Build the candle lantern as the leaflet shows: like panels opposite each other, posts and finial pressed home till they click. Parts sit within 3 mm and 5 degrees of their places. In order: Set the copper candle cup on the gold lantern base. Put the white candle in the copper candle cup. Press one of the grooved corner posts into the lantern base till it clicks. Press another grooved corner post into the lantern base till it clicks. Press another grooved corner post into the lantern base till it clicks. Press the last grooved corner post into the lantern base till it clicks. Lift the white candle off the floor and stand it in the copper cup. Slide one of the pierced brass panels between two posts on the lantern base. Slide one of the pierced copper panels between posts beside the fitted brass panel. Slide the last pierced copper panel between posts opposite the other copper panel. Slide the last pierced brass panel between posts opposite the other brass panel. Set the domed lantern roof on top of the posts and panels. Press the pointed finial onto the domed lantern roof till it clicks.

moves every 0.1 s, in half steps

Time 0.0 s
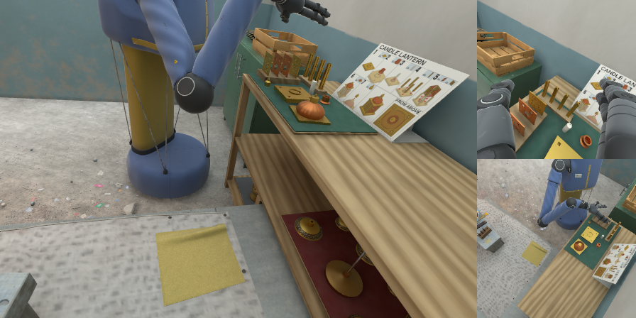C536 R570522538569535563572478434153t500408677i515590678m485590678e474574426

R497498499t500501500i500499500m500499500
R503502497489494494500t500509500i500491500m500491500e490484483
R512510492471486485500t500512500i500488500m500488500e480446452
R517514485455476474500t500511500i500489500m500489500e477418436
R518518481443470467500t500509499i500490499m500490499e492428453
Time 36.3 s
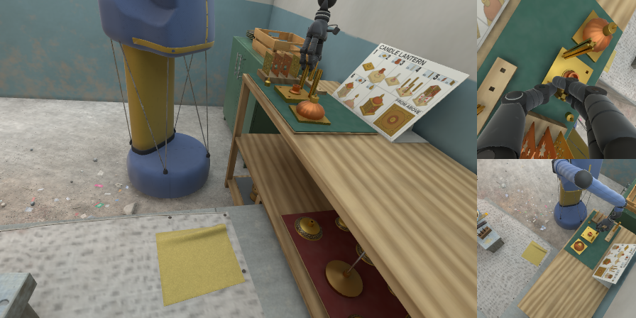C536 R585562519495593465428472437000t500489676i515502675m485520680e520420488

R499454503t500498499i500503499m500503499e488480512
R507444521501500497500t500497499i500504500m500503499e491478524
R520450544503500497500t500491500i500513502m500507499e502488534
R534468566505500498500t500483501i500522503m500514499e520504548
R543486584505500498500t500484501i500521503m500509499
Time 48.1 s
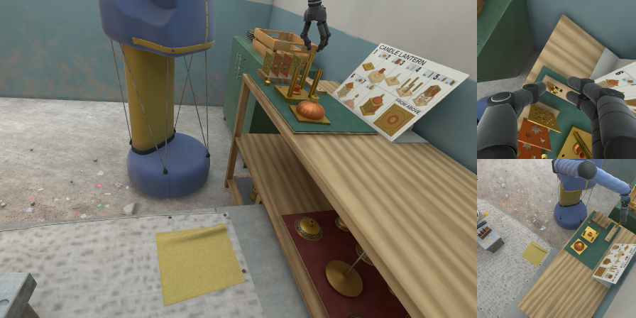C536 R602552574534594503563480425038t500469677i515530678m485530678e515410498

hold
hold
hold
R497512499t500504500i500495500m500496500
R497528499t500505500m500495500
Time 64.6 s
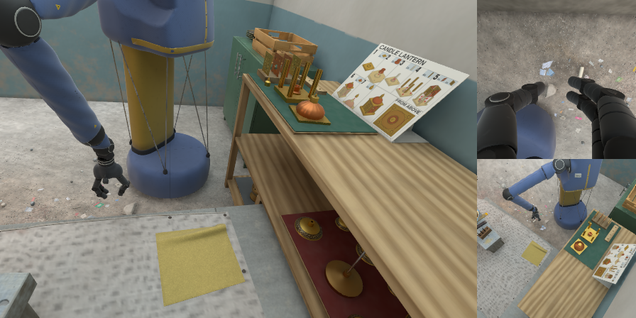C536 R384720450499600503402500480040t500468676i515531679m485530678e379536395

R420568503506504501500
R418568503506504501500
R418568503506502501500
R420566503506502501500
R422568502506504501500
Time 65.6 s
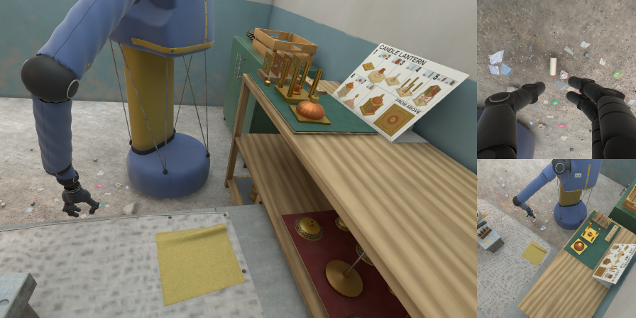C536 R346760451498599515401500485040t500468676i515531679m485530678e382575411

R490568501e467550543
R494556499e473538538
R502540500e484528528
R500524500e488516518
R500510498e495506507
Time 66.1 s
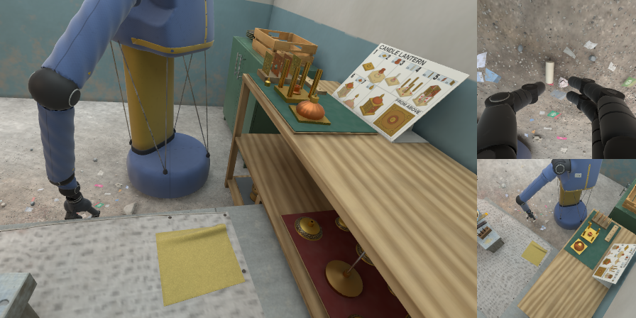C536 R345774452498599515401500485040t500468676i515531679m485530678e376585421

hold
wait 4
R500500500
R502500500
hold
hold
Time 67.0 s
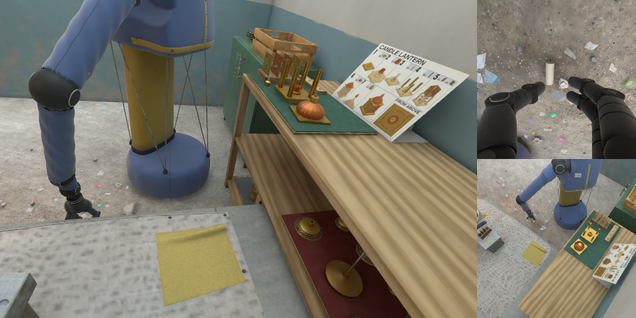C536 R345775451498599515401500485040t500468676i515531679m485530678e376585421

hold
R510516499498500502500e499510508
R518534496499500504500e498522518
R522542495499500504500e509532525
R521542493499500504500e518536526
R515538494499502504500
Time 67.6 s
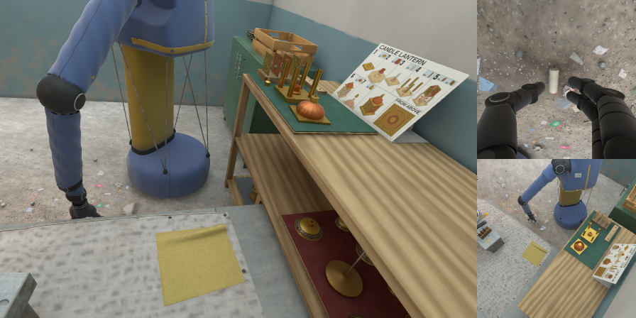C536 R349783450495599514401497485040t500468676i515531679m485530678e377591426

R510532499
R504528497
R504528499
R500524500
R500518502
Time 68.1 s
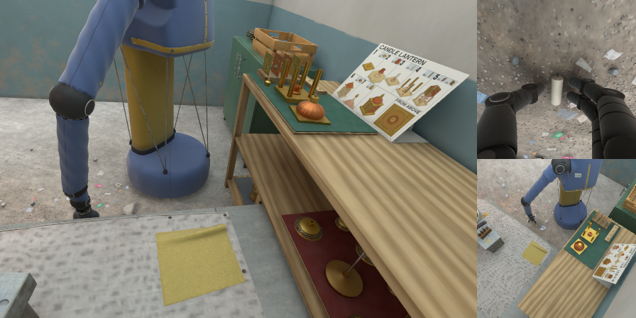C536 R350791450494599514401496486040t500468676i515531679m485530678e379599433

R500508500
Rm500502501
hold
Rt500500501
Rt500503501i500496500m500498501
Rt500504501i500495500m500496501
Rt500504500m500495500
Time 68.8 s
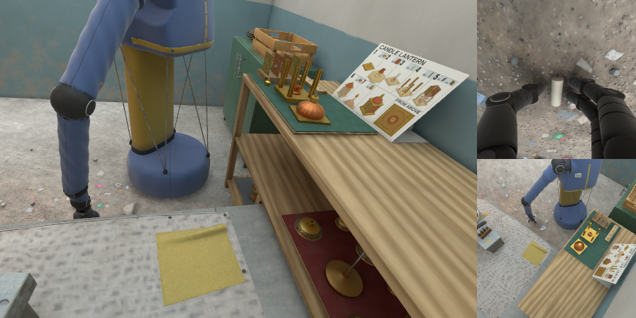C536 R350792450494599514401496486038t500468677i515530679m485528678e379599433

Rt500505500i500494500m500494500
Rt500506500m500494500
Rm500495500
Rt500507499i500493499m500494499
Rt500507499i500492499m500494500
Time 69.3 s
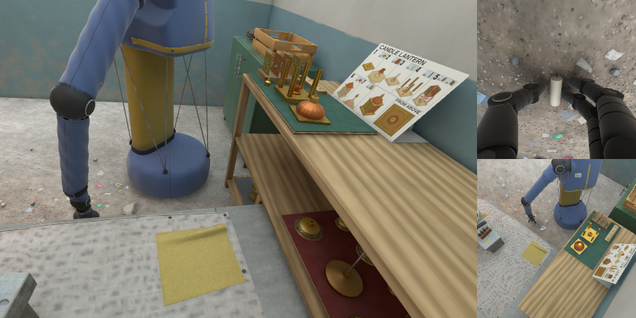C536 R350791450494599513401496486034t500469678i515531679m485521678e379599433

Rm500495500
Rt500507499m500495500
Rt500507499m500501500
Rt500506499i500493499
Rt500506499
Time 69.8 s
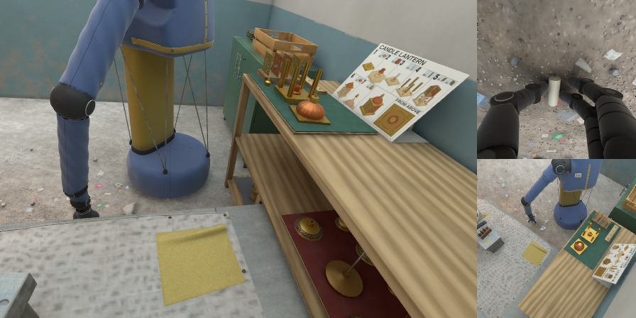C536 R350791450494599513401496487027t500474677i515529679m485516678e379599433

Rt500506500i500493499
hold
Rt500506500
Rt500506499i500493499
Rt500507499i500493499
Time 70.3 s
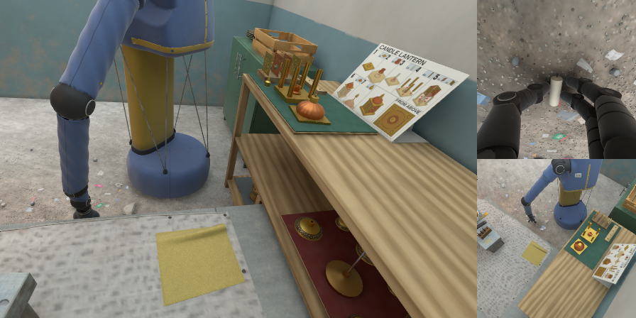C536 R350791450494599513401496486023t500477677i515526679m485518678e379599433

Rt500502499i500493499
hold
hold
Rt500502500i500494500
Rt500501500
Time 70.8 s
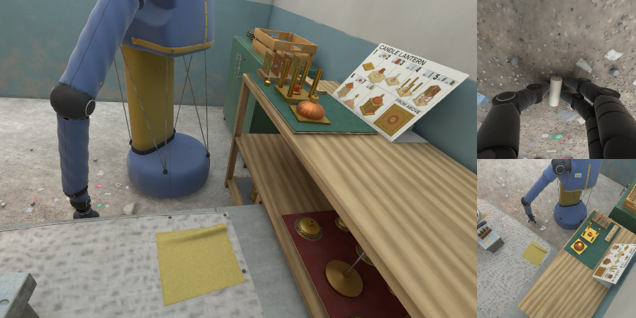C536 R350791450494599513401496486023t500476677i515524679m485518678e379599433

Ri500493500
Ri500493499
Rt500502499i500492499
hold
hold
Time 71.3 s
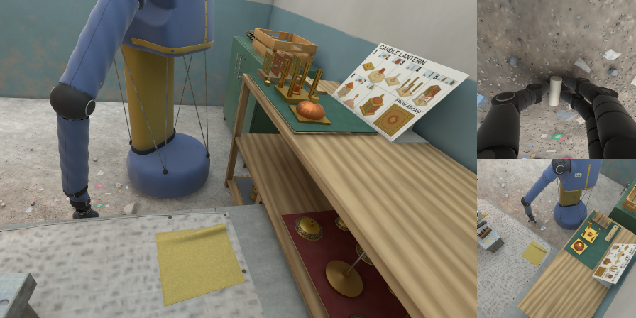C536 R349791450493599513401495486022t500475677i515522679m485518678e379599433

Rt500501500i500493499
Ri500493499
hold
Ri500498499m500499500
Rt500505498i500495498m500496498
Rt500508497i500492497m500493497
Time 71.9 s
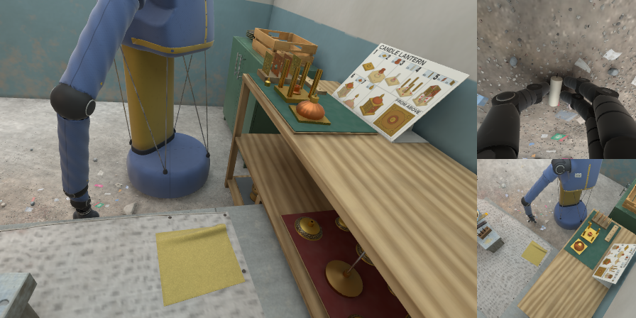C536 R350792450493599513401495487021t500476677i515522679m485517678e379599433

Rt500510497i500489497m500492497
hold
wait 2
R506504501
R506502501
R506500501
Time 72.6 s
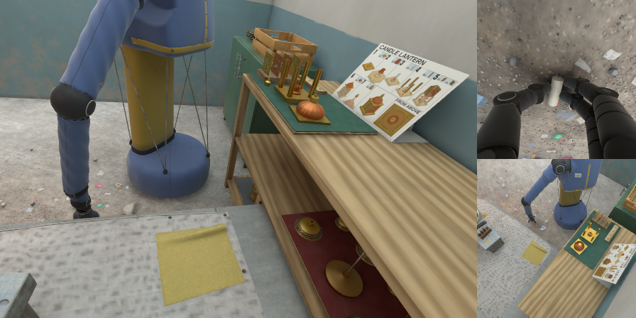C536 R350792450493599513401495487017t500479676i515520678m485516677e379599433

R504496499
R502492500
R498488500
R500482500
R500478500t500505498i500495498m500496499
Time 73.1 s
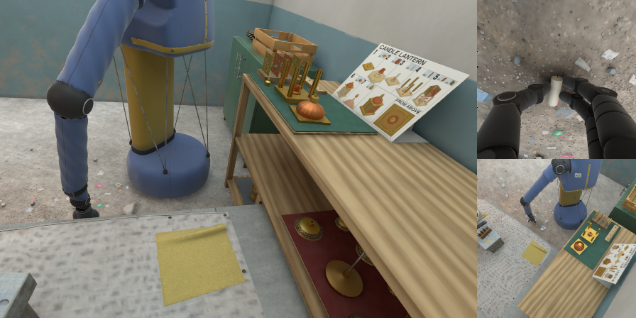C536 R350789450494599513401496486017t500478676i515519678m485515677e378597431

R500476500
R498478500
R500486500i500495499
hold
hold
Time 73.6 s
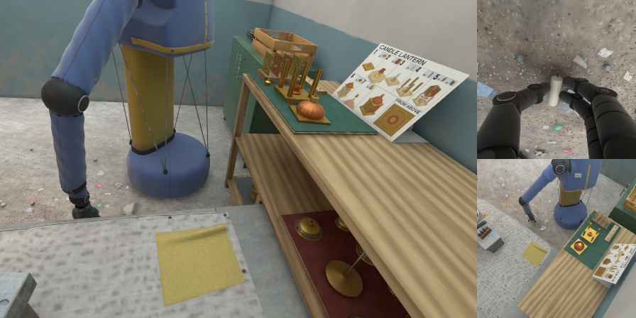C536 R350785450494599514401496486017t500478676i515519678m485515678e378593427

hold
E507499
E527497
E558493
E592489
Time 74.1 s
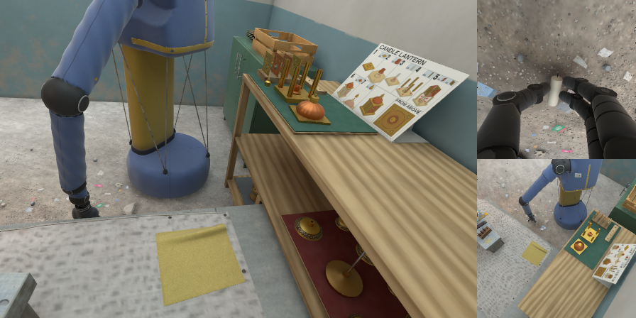C536 R350785450494599514401496486017t500478676i515519678m485515678e378593427

E620486
E640483
E649482
E646482
E632484
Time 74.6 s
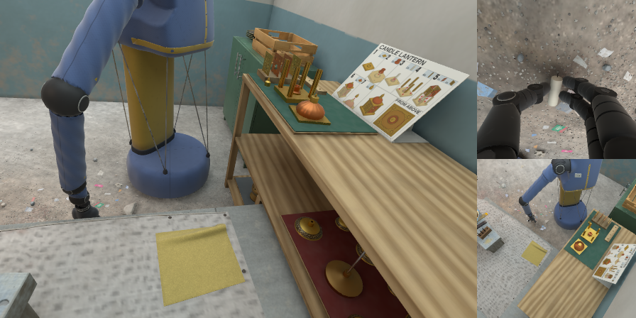C536 R350785450494599514401496486017t500478676i515519678m485515678e378593427

E607487
E574491
hold
hold
hold
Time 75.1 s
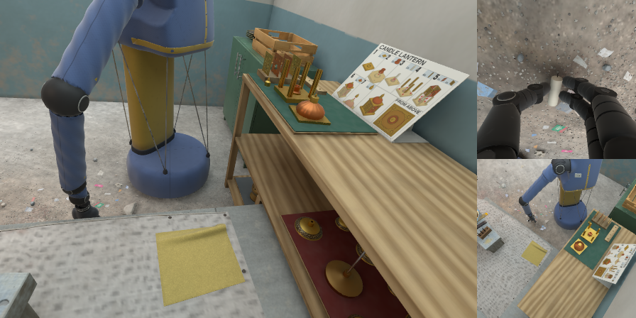C536 R350785450494599514401496486017t500478676i515519678m485515678e378593427

hold
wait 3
R500476500
R503450501e485452463
R505426497e471428450
R513416500t500508497i500494498e474418446
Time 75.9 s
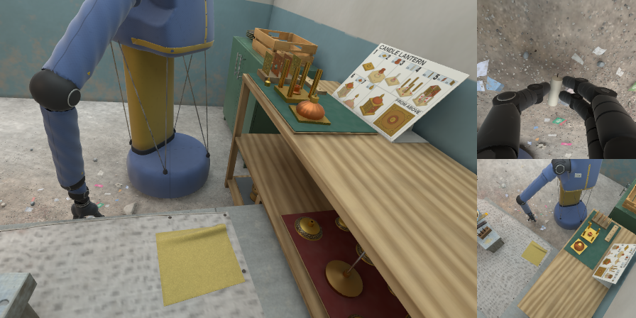C536 R351778450494599513401496486017t500478676i515519678m485515678e374584420

R522410500t500509497i500493498m500495499
R530412502i500492497m500495498
R541410501t500509497m500494498
R552406500502498499500
R562410502499498498500t500510497
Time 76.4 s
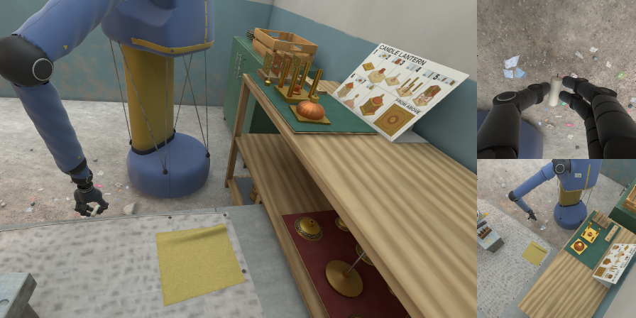C536 R361751450494599513401496485017t500478676i515519678m485515678e369560407

R569416502
R575420501
R577422500
R579422499499500498500
R578422498
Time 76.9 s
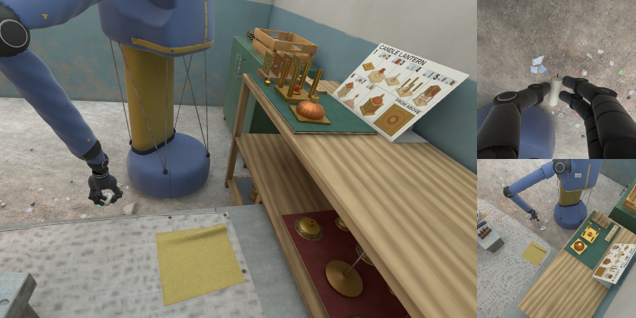C536 R381729450495599511401496485016t500478676i515519678m485515678e366542401

R579422495
R576422494499500498500
R579422492498498496500e496452488
R579422490496498497500
R578424489494498497500
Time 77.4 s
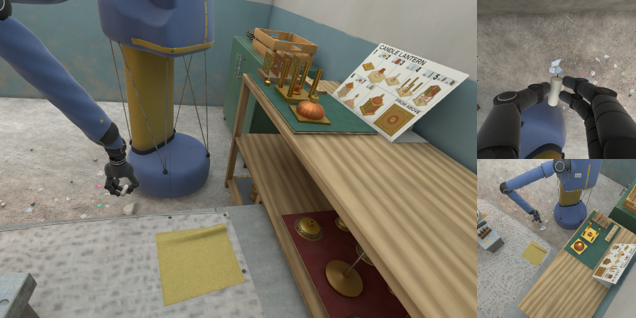C536 R402708448497600509401498484016t500478676i515519678m485515678e363528398

R578424489493496495500
R578424489493496495500
R578424489493498495500
R580422485491498496500
R580424485491496496500
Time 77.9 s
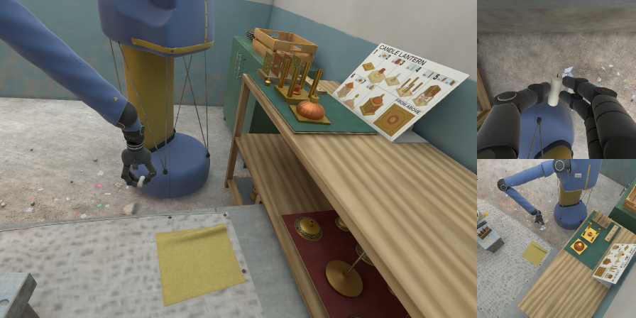C536 R421689445501600503402501482016t500478676i515519678m485515678e360519397

R578424484493496495500
R578424484493498495500
R578424484492498497500
R579426483491498496500
R579426483491496496500
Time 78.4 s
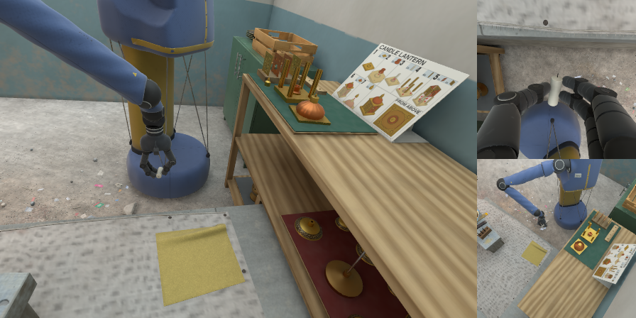C536 R444666439506600495403505478016t500478676i515519678m485515678e362516396

R578424484491496496500e538498487
R579424483491498496500
R579424483491498496500
R578426484492498497500
R579424483492498497500
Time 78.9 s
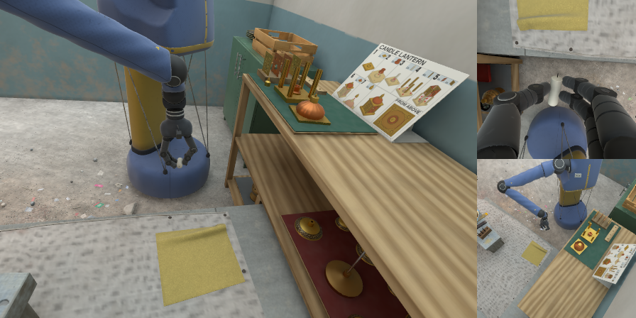C536 R463648435510599488404507475016t500478676i515519678m485515678e370515393

R578424484491496496500
R578424484491496496500e561498484
R567434485494498497500e560488485
R556444486494498497500
R553446486494498497500
